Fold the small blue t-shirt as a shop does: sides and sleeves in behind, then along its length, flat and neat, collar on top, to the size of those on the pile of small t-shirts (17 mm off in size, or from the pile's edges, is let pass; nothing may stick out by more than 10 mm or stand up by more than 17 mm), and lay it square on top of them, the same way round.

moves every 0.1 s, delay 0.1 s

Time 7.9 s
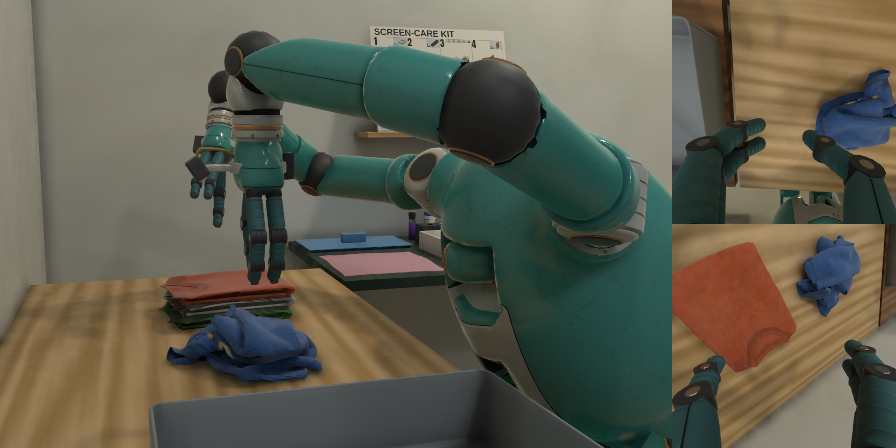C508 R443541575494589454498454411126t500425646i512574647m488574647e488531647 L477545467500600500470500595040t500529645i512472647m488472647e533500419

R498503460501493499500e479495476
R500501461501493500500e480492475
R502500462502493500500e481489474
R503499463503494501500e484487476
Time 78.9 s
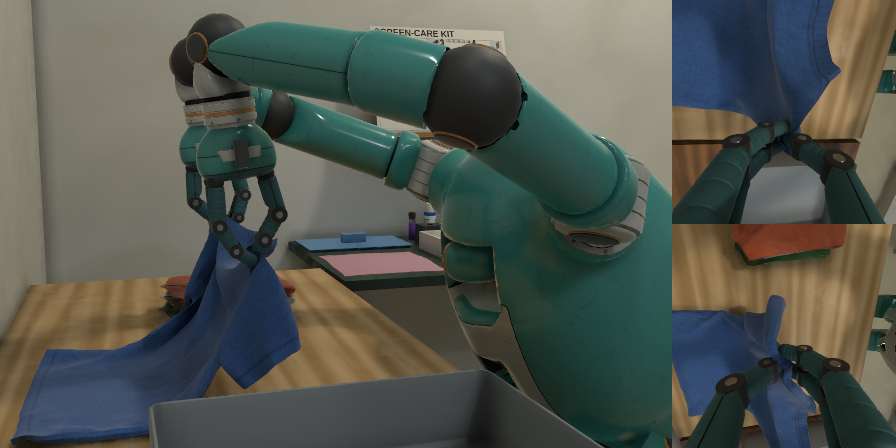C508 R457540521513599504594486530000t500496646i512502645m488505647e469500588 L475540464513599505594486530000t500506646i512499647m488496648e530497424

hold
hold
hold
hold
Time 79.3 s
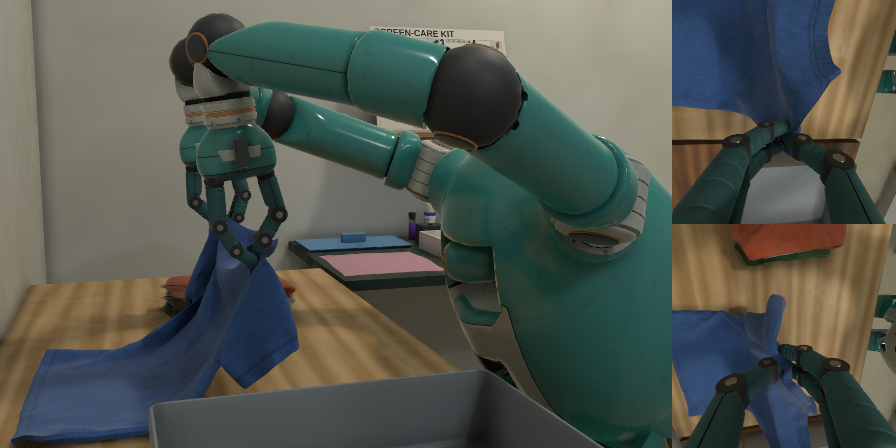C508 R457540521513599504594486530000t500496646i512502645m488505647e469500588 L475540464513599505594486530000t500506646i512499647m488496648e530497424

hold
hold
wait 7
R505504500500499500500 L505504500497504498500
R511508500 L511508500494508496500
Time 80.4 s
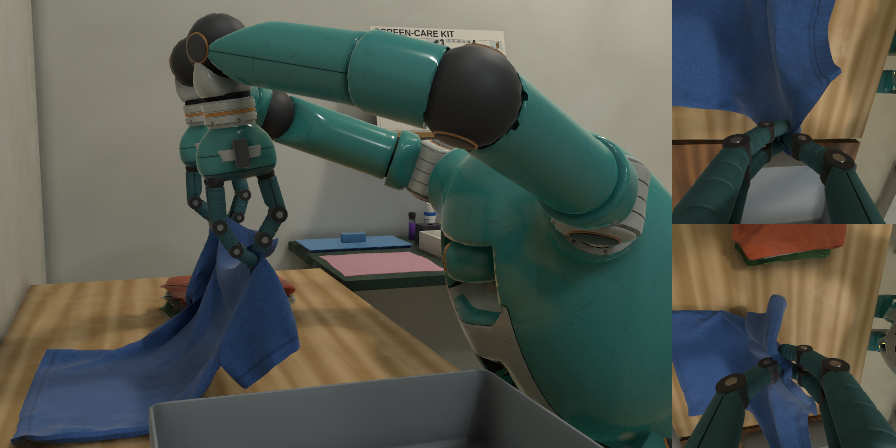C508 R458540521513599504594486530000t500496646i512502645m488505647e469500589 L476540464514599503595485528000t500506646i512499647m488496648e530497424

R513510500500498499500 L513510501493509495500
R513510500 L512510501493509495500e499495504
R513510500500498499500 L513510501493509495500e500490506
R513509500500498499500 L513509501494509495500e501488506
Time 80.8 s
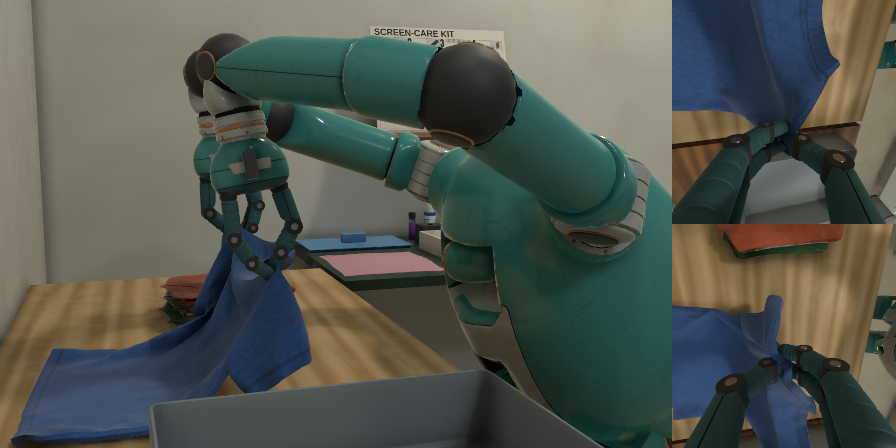C508 R464545521514599505593485533000t500496646i512502645m488505647e469502590 L481545464521597490597481517000t500506646i512499647m488496648e529495426

R514509500500498499500 L513509501494509495500e500490506
R513509500500498499500 L513509501493509495500e498493506
R513510500500498498500 L513510501493509495500e498493507
R513510500500498498500 L512510501493509495500e499490508
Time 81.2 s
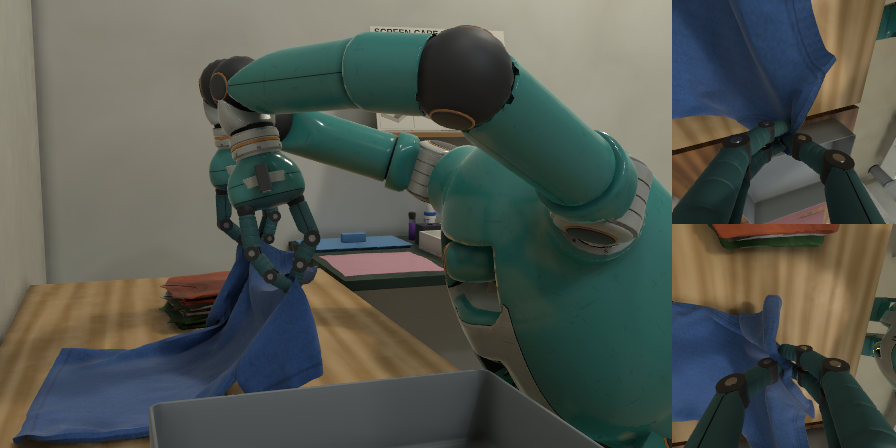C508 R469549521515599505592484535000t500496646i512502645m488505647e468504591 L487549464526594478597475506000t500506646i512499647m488496648e529491429

R514510500500498499500 L513510501493509495500
R512508500500498499500 L512509501494508496500
R507505500 L508506500497505497500
R503502499 L503502500499502499500
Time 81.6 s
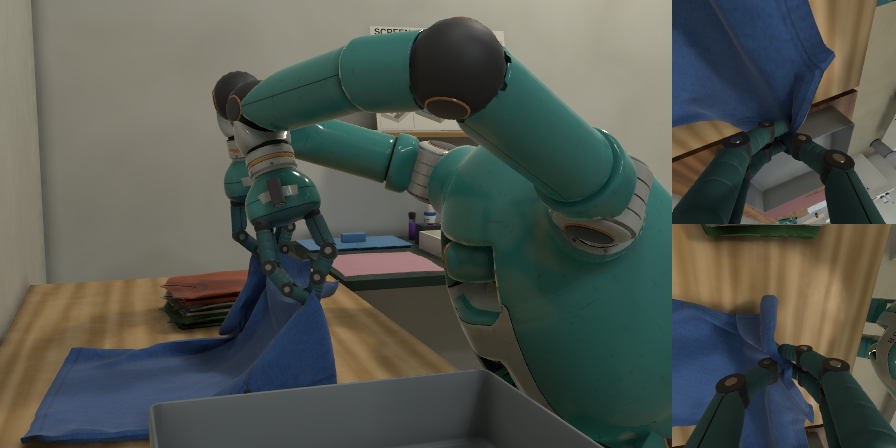C508 R474552521516598505591483537000t500496646i512502645m488505647e468505592 L492552464528590467595469498000t500506646i512499647m488496647e528490431

L500500500
hold
hold
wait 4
R502506504 L503505504500499500500
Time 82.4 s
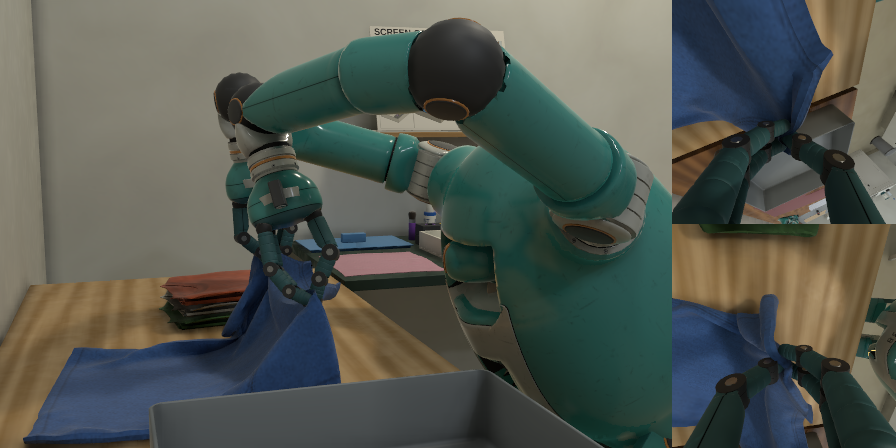C508 R474552521517598505591483538000t500496646i512502645m488505647e468505592 L492552464528590467595469498000t500506646i512499647m488496647e527490431

R505511508 L505511508500498501500
R506513510 L506514510500498501500
R507512510e500503512 L507513509500498501500
R508513509e500503511 L508513509501498501500
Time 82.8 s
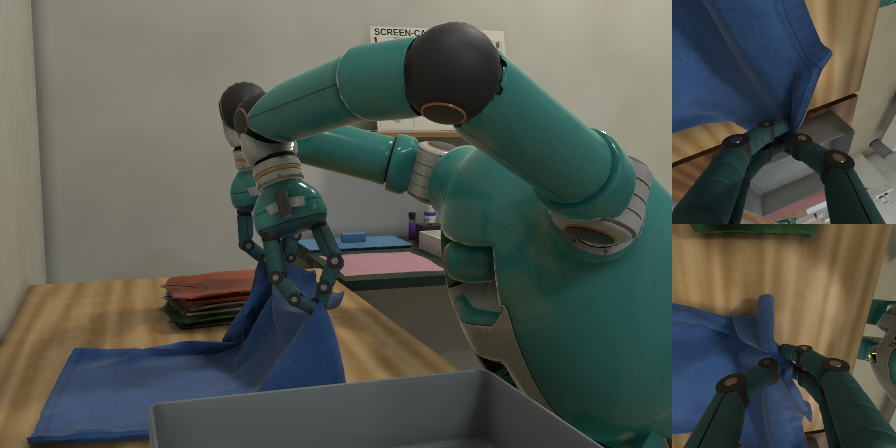C508 R476557524517598505591483538000t500496646i512502645m488505647e467507596 L494557467528590468595470500000t500506646i512499647m488496647e526492431

R508513509e500503510 L509513509501498501500
R509513509 L509512509501498501500
R510513509500500500500 L509513509501497501500
R510513509499500501500 L510513509502496503500
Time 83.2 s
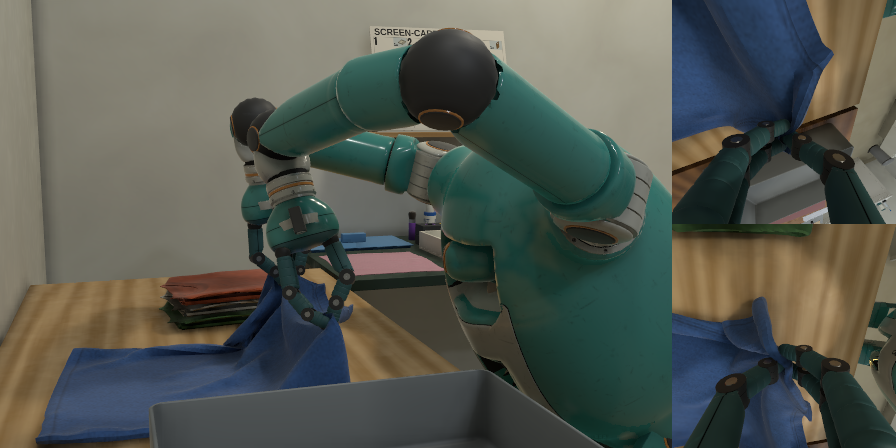C508 R480562528516598505591483538000t500496646i512502645m488505647e467509600 L498562471528591470596472503000t500506646i512499647m488496648e526493431

R511513510499501502500 L511512509504495505500
R513512510500502503500 L513512509505495506500e509499491
R513512509500502503500 L513513508505494507500
R514513509499501503500 L514513508505494507500
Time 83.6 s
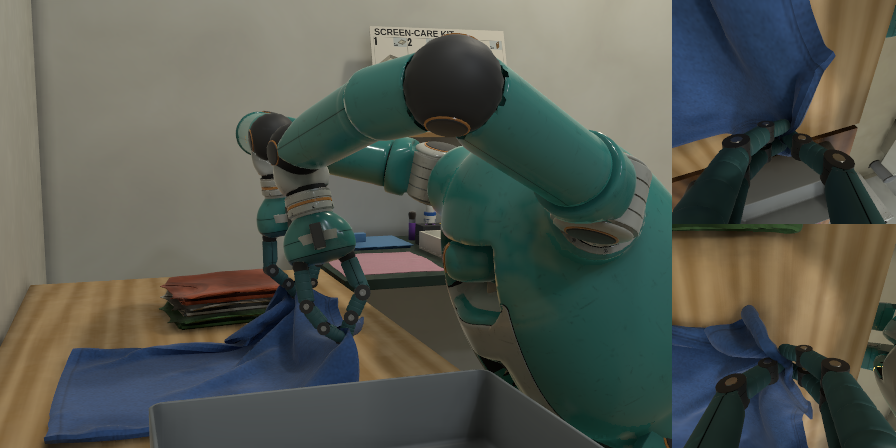C508 R485568532513599504592486536000t500496646i512502645m488505647e468511604 L503568475523594476597479508000t500506646i512499647m488496648e528493427

R515513510499501502500 L515512509505494506500
R515513510499502502500 L516512509505494506500
R515512509500502502500 L515512508505495505500
R510507505500501502500 L510508505503497503500
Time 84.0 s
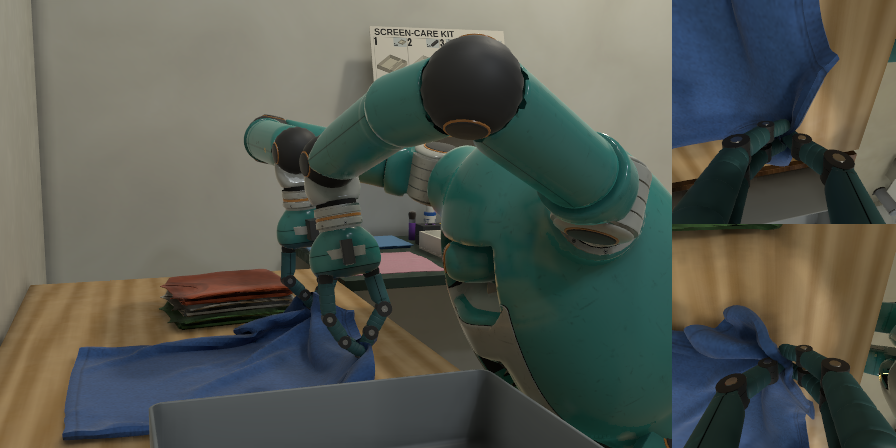C508 R491574536509600503594490534000t500496646i512502645m488505647e468512607 L509573479515598485598487516000t500506646i512499647m488497648e532495423

hold
hold
hold
hold
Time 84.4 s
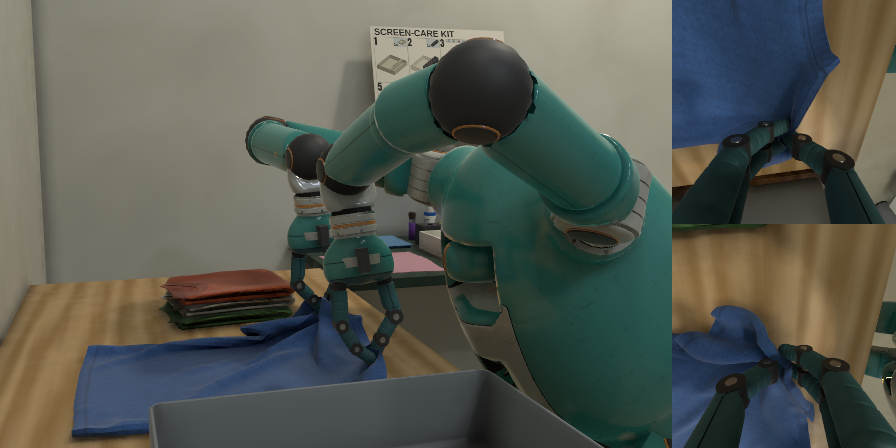C508 R493575537508600503594492533000t500496646i512502645m488505647e468512607 L511575480514598487598488517000t500506646i512499647m488497648e532495423

hold
hold
L499500499
hold
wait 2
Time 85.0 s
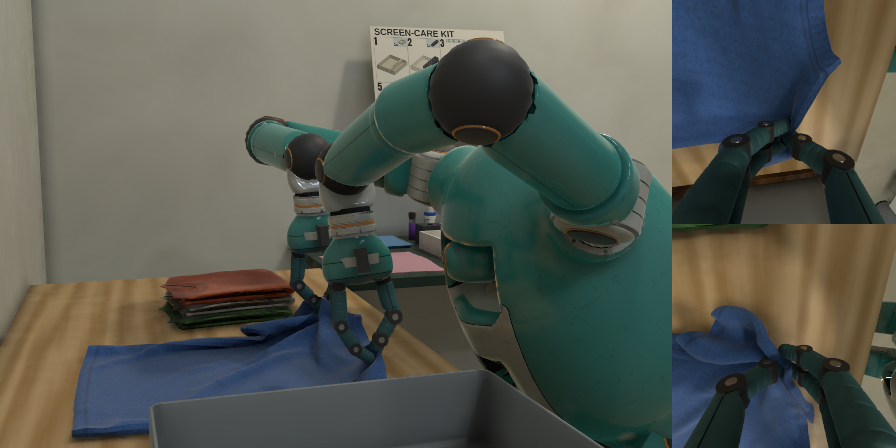C508 R493575537508600503594492533000t500496646i512502645m488505647e468512607 L511575480514598487598488517000t500506646i512499647m488497648e532495423

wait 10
B498500500
B488500500
L501500500 B472501500
R503499501 B458501500
Re501496499 B453500500
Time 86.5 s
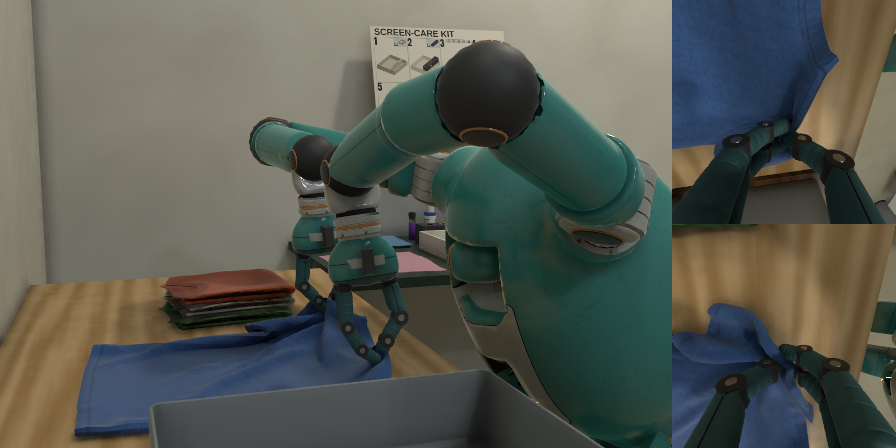C508 R499575539509600503594491533000t500496646i512502645m488505647e478513610 L517575482515598487598488517000t500506646i512499647m488497648e542495425

B458500500
B473500500
L497501499500500500500 B490500500
hold
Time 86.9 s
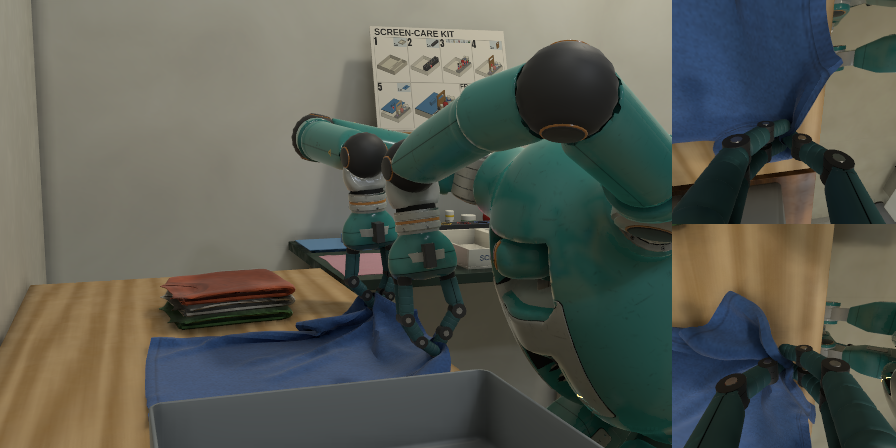C508 R516574544507600503594492533000t500496646i512502645m488505647e490511614 L534574487513598486598489517000t500506646i512499647m488497648e554495429

hold
hold
hold
hold
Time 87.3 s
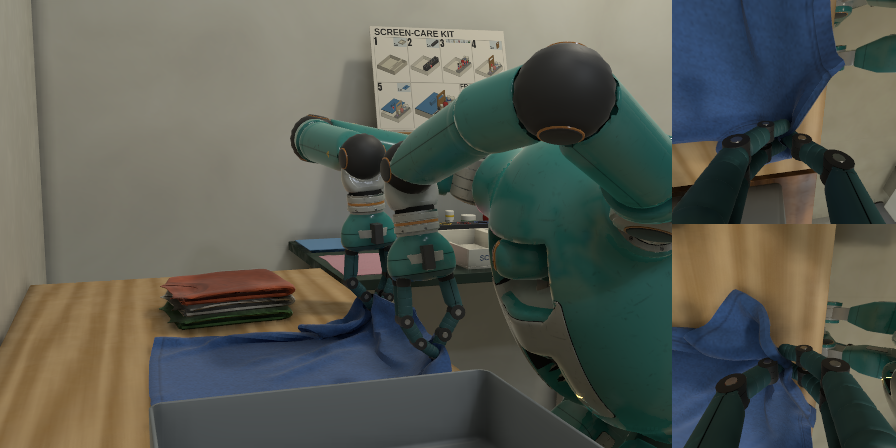C508 R514575543508600503594492533000t500496646i512502645m488505647e489511614 L532575486514598487598489517000t500506646i512499647m488497648e554495429

hold
hold
hold
R501504501500500501500 L501504500502498502500
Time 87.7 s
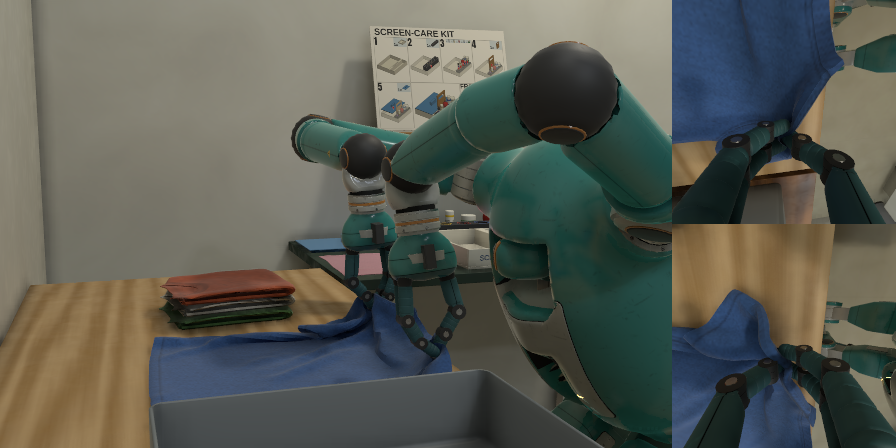C508 R514575543508600503594492533000t500496646i512502645m488505647e489511614 L532575486514598487598489517000t500506646i512499647m488497648e554495429

R503509501499501502500 L503509500504497504500
R504512501499501503500 L504512500504497505500
R503512501499501503500 L504511500504496505500
R503511501499501502500 L503511500504496505500
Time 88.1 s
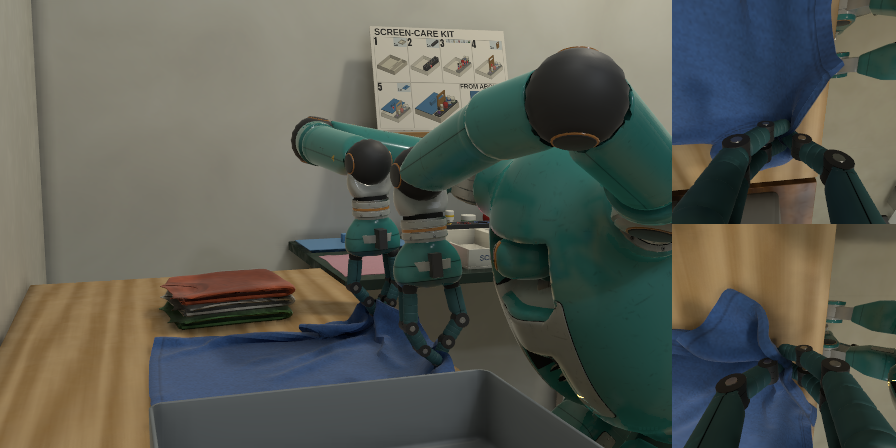C508 R515578544505600502594495532000t500496646i512502645m488505647e489513613 L533579486509599492598493520000t500506646i512499647m488497648e557498426

R503511501499501502500 L503511500505496505500
R503511501499501503500 L503512500505497505500
R503511501499501503500t500531478i500478487m500473484 L504511500504497505500t500468477i500525484m500527483
R501507501t500518487i500490493m500485490 Lt500481487i500512491m500514491
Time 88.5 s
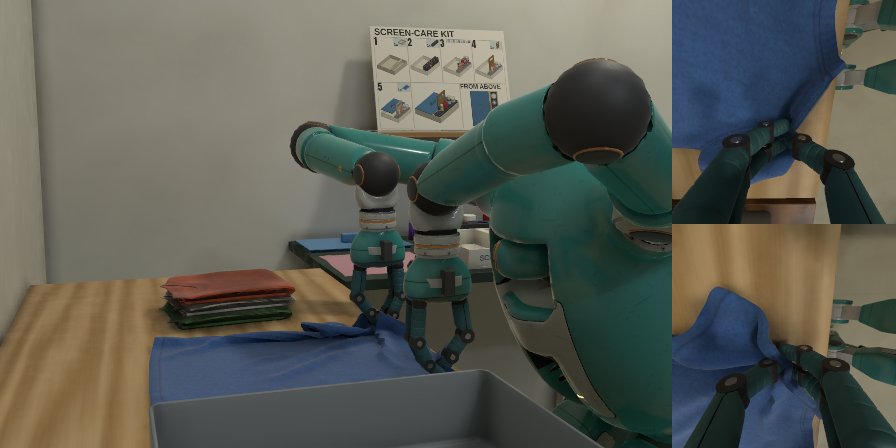C508 R516583544501600500595499531000t500496646i512502645m488505647e489516613 L534583487502600499597499525000t500506646i512499647m488497648e560501422

Rt500490498i500514500m500511498 L500502500501499501500t500508498i500486499m500488499
Rt500473500i500525501m500527499 Lt500528500i500471500m500470499
Rt500468501i500533502m500528500 Lt500533501i500471501m500469500
Rt500474501m500523501 Lt500524501i500475500m500477500
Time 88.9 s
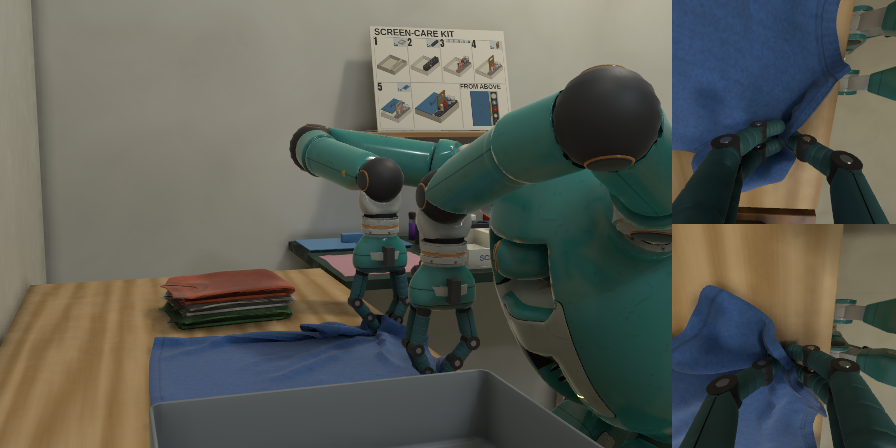C508 R516585544500600500595500531022t500480645i512518646m488520646e489516613 L535585487500600500596500527025t500522645i512481647m488479647e561501421

Rt500488500i500512500m500511500 Lt500509500i500488500m500490500
Rt500497500m500504500 Lm500497500
hold
hold
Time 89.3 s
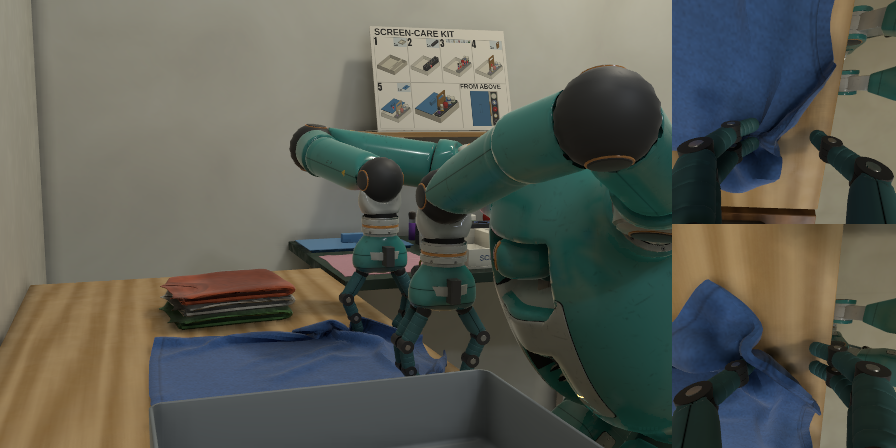C508 R516584544500600500595500531055t500463645i512536646m488536647e489516613 L535585487500600500596500527056t500537646i512465647m488465647e561501421

hold
R502493501t500498500i500502500m500502500 L503493501t500502500i500497500m500497500
R504486502 L505486501
R504483502t500498500m500502500 L505483501i500498500
R503484501 L503483501e506489502
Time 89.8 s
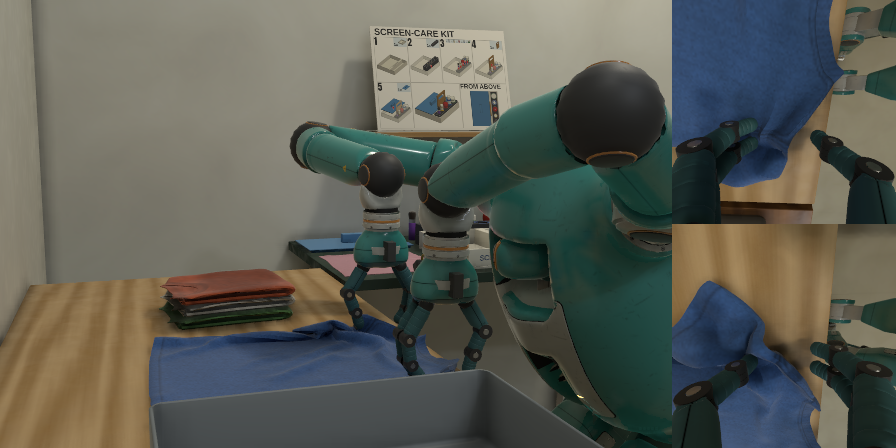C508 R517581545500600500595500530058t500462645i512537646m488537647e489513614 L536581487500600500596500527059t500539646i512462647m488463647e563499421

R502483500 L501483501
R501483501500502500500 L500482500500499500500
R500483501500508500500e504486502 L499481500500492500500
R499482502501514500500 L496480499500485500500
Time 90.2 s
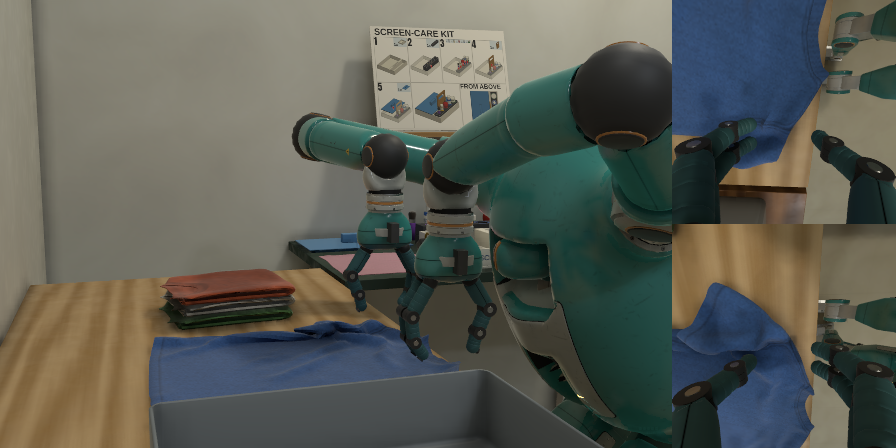C508 R518573545500600499596500528059t500461645i512537646m488538647e490509615 L536573487500600500596500529060t500539646i512462647m488462647e566495421

R497481503501518500500 L491478498500481500500
R496481504500519500500 L488477497500481499500
R495481505500518500500 L485477497500481499500
R494481506500518500500 L481476497500481500500e501489505
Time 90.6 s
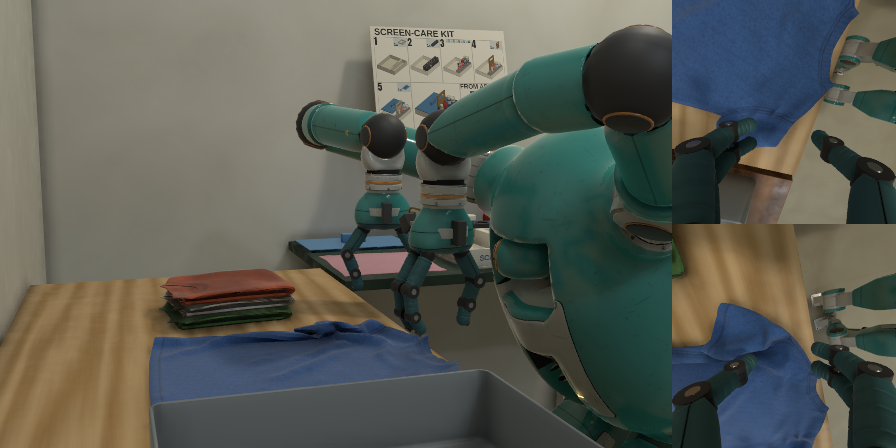C508 R517565546500600500600500502059t500461645i512537646m488538646e492503617 L532564486500600500585500553060t500539646i512462647m488462647e567491422

R493481506500518500500 L479476496500481500500e500489506
R493481507500518500500 L477476495500481500500e498491507
R493481507500518500500 L475477494500481500500e496492507
R492482507500518500500 L474478494500481500500
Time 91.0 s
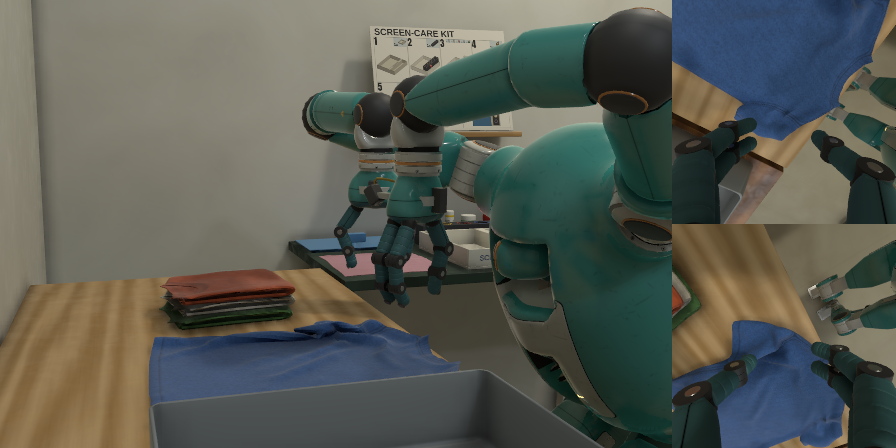C508 R514557549500600500597500476059t500461645i512537646m488538646e495499622 L523553484500600500566500575060t500539646i512462647m488462647e567487425

R492483507500519500500 L474480495500481500500
R493485507501519500500 L473483495500481500500
R494487506500518500500 L474484496499481501500
R495489506500518500500e507492507 L475486496499482501500
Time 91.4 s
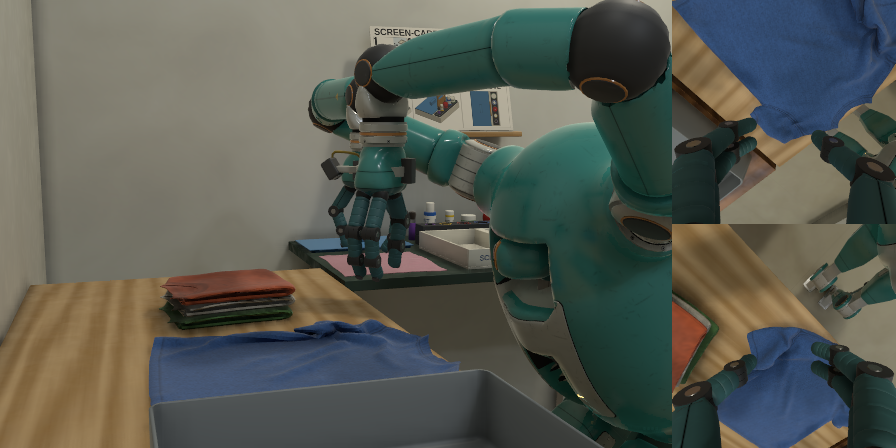C508 R511550552500600500586500450059t500461645i512537646m488538646e498496626 L512545482501600501542499591060t500539646i512462647m488462647e563485429

R495489505500517500500 L475488497500483500500
R496490504500516500500 L475490497500483500500e489494513
R496491504500516500500 L474491498500483500500e488494515
R496492504500517500500 L473491500500484501500e486496516
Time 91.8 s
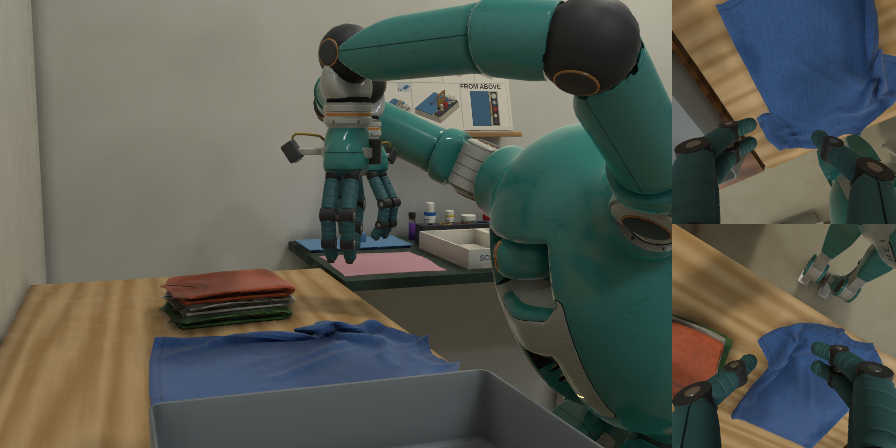C508 R509545554500600500571500430059t500461645i512537646m488538646e500493629 L501540481501600500517500599060t500539646i512462647m488462647e557483434

R496492504500517500500 L471492500500484501500e484498517
R496492504500516500500 L470492500500484501500
R496493504500516500500 L470493501500484500500
R496495503500516500500 L469494502499484500500
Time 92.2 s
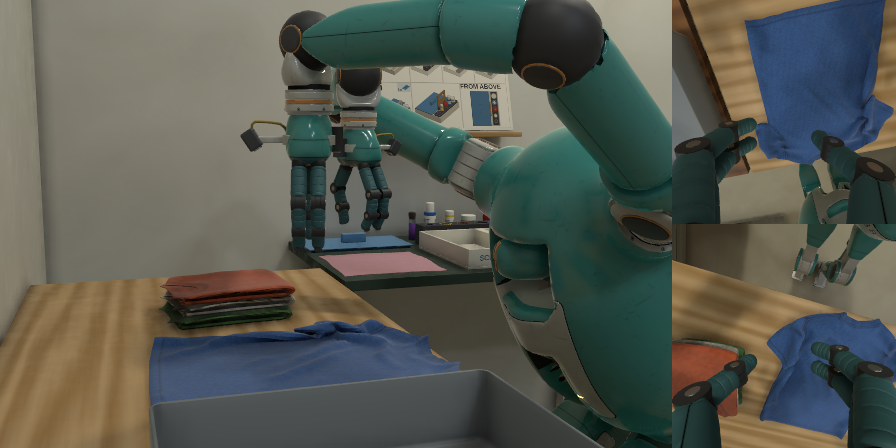C508 R507542556500600500552500414059t500461645i512537646m488538646e502492630 L488536481500600501493499600060t500539646i512462647m488462647e550483442

R497496503500516500500 L468496503499484501500
R497496503501515500500 L470498502500485501500
R498497502501510500500 L482499501500490500500
R500499500500503500500 L494500500
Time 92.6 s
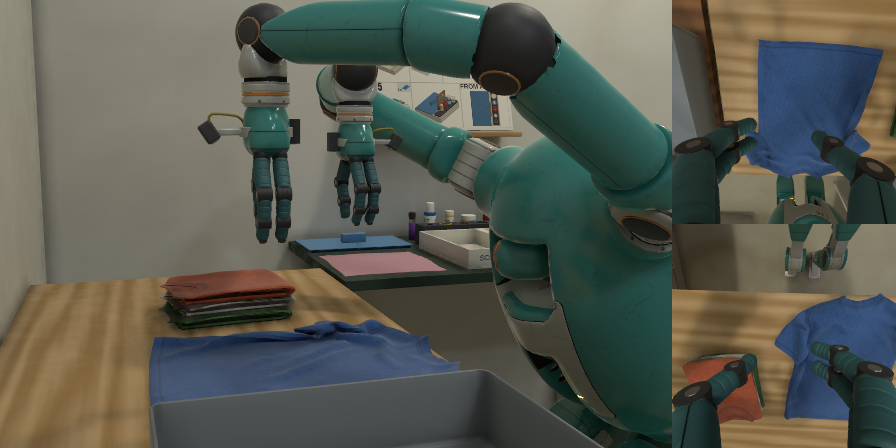C508 R506540557500600500531500405059t500461645i512537646m488538646e503491631 L475535482500600500471500596060t500539646i512462647m488462647e542484451

R501500500
hold
hold
B504505500
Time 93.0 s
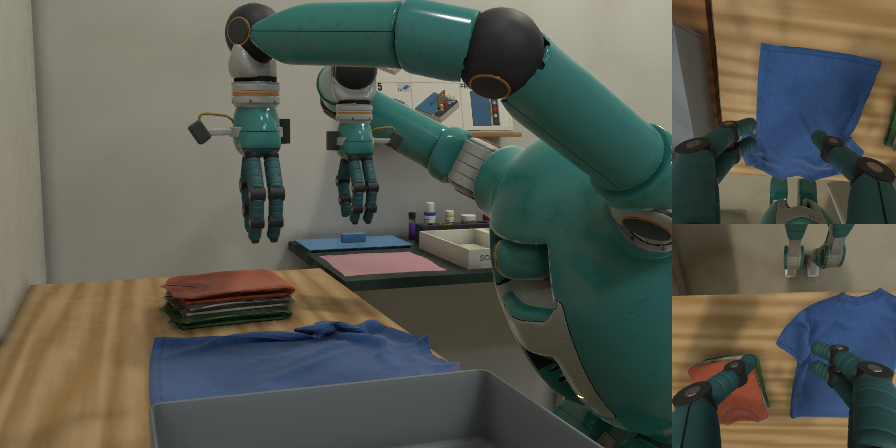C508 R506540557500600500530500405059t500461645i512537646m488538647e503491631 L475535482500600500470500595060t500539646i512462647m488462647e542484451

B509512500
B515520500
B520527500
B523531500
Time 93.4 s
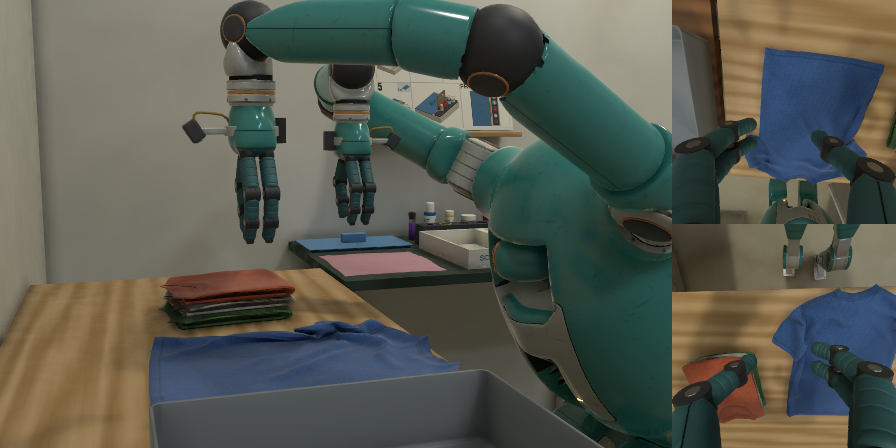C508 R504540551500600500530500405059t500461645i512537646m488538647e500492622 L473535475500600500470500595060t500539646i512462647m488462647e539484442

B523531500
B520527500
B516522500
B511515500
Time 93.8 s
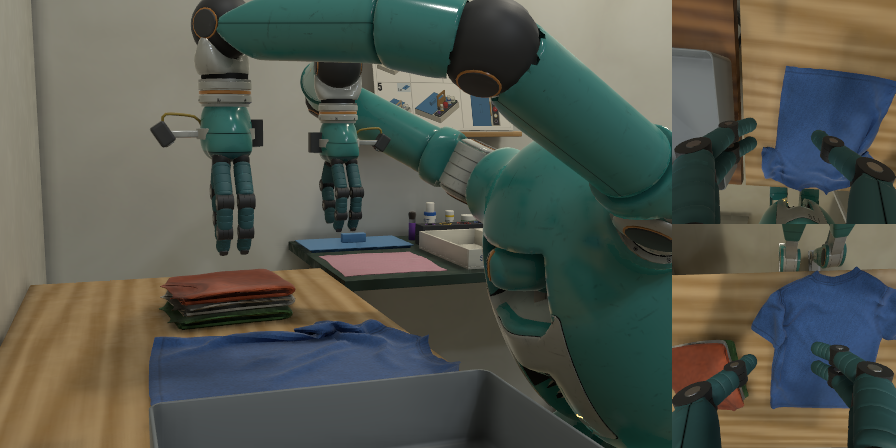C508 R498540535500600500530500405059t500461645i512537646m488538646e495491608 L467535460500600500470500595060t500539646i512462647m488462647e535484428

B505507500
L500499502
hold
hold
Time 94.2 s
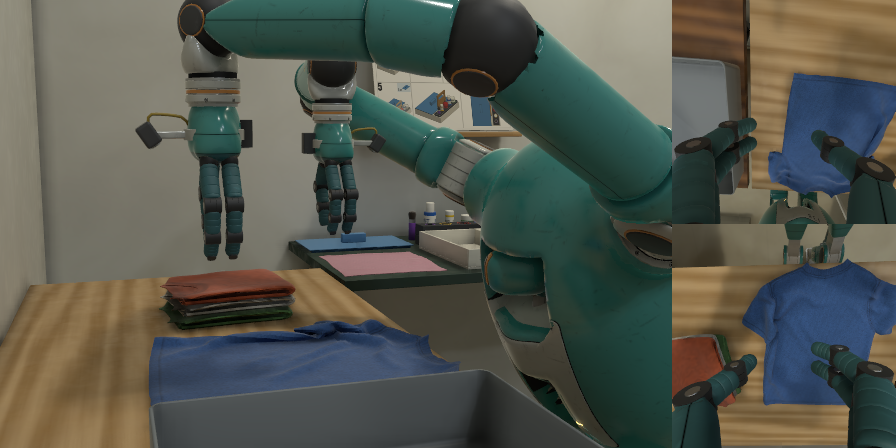C508 R498540532500600500530500405059t500461645i512537646m488538646e494491606 L466535457500600500470500595060t500539646i512462647m488462647e534484426

hold
hold
hold
hold
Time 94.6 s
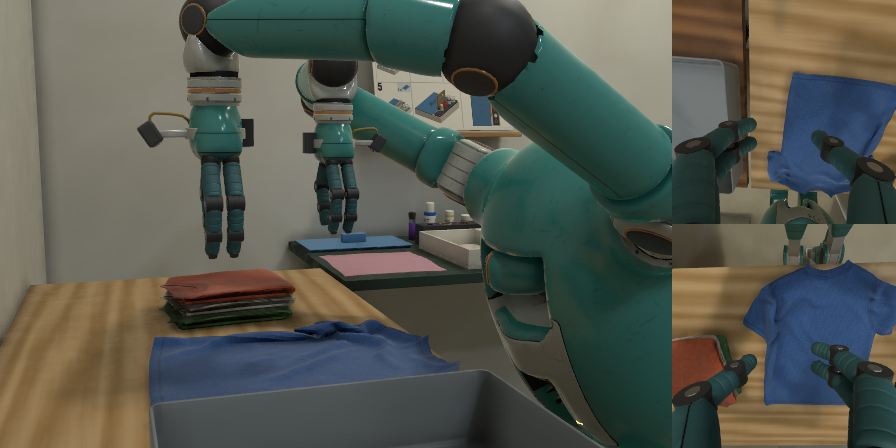C508 R498540532500600500530500405059t500461645i512537646m488538647e494491606 L466535457500600500470500595060t500539646i512462647m488462647e534484426

R492500492t500505500i500495500m500495500 L511505501t500499500i500501500m500501500
R485500484500500501500 L521511502t500490498i500507499m500507499
R482500480500500502500t500505500i500495500m500495500 L526514501t500497500i500503500m500503500
R483500480499500502500i500498500m500498500 L526513502t500491498i500507499m500507499
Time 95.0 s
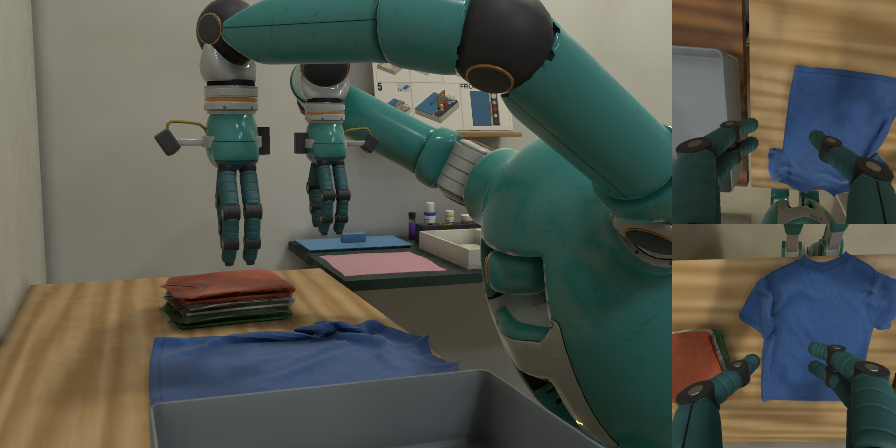C508 R492540527499600500530500405050t500466645i512533646m488533647e492492601 L474539457500600500470500595050t500533645i512466646m488466646e538484420

R483500480t500512498i500491499m500491499 L526513502t500482495i500515497m500515497
R483500479499500501500t500504500i500497500m500497500 L525513503t500501501i500500501m500500501
R483500478499500502500t500511498i500491499m500491499 L525513502i500495501
R484500477t500495501i500502501m500502501e495497479 L526513502e514498487
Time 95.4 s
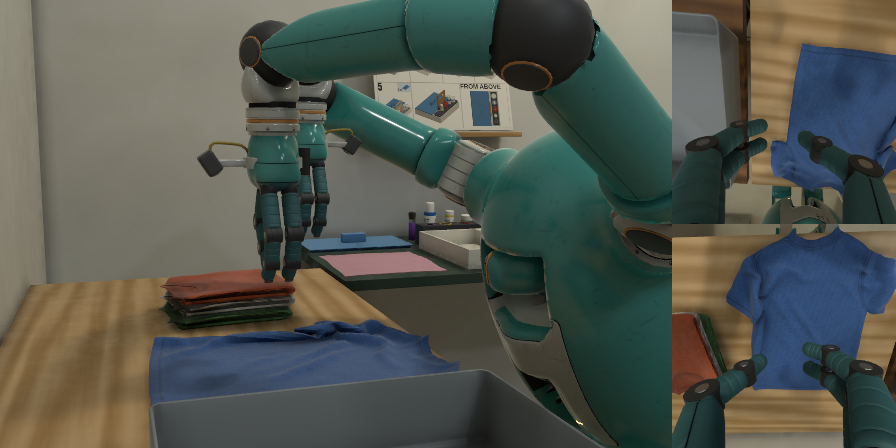C508 R485540518497600499530500405036t500474645i512527646m488527646e488492593 L485544458500600500470500595043t500530645i512470646m488470646e544484413

R485500477499500502500 L526513502m500497500e514498488
R485500476 L526513502e513499489
R485501476499500501500m500502500 L525514502
R485502475498500501500 L525513502
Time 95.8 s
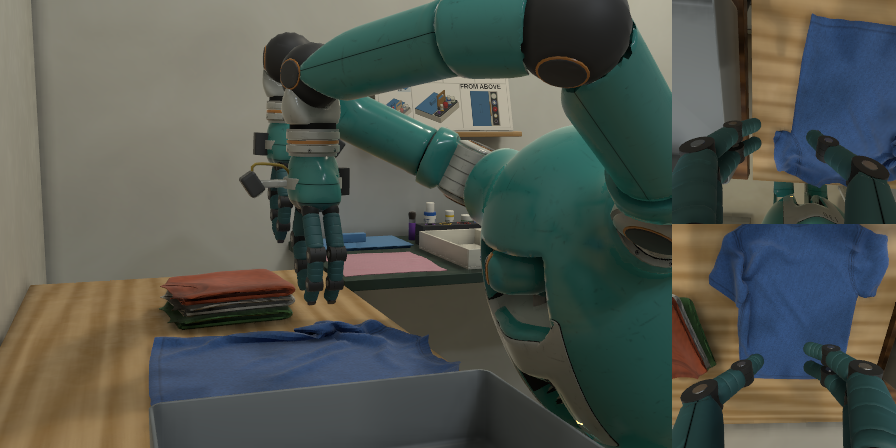C508 R478540508496600498530500405044t500469646i512530647m488530647e486492583 L496550459500600500470500595049t500533646i512467646m488467647e550483409

R486504474498500501500 L526513502
R487506473498500501500 L526513502
R487508473498500501500 L526513502
R487509472497500501500 L525513502
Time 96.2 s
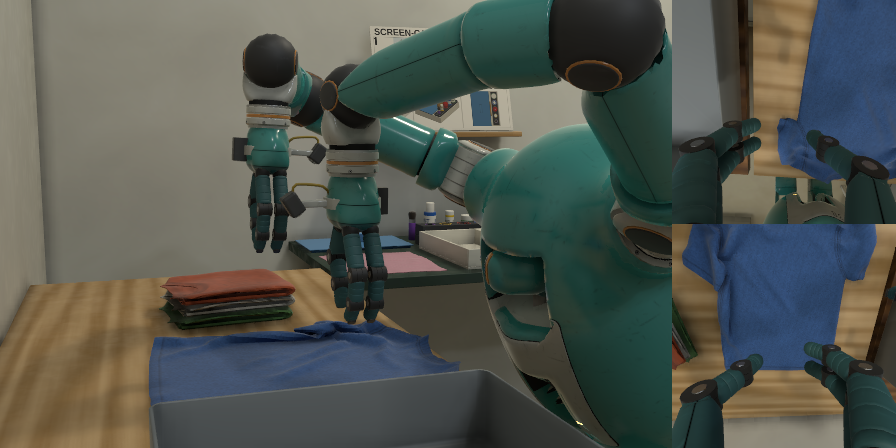C508 R472542496494600496530498405044t500468646i512530647m488530647e484494572 L507556460500600500470500595050t500533646i512467646m488467647e554484404

R488511471 L525513502e510500493
R488512470498500500500 L526513502e510500493
R489514469498500500500 L526513502e509501493
R489515469497500501500 L524513502e508502494
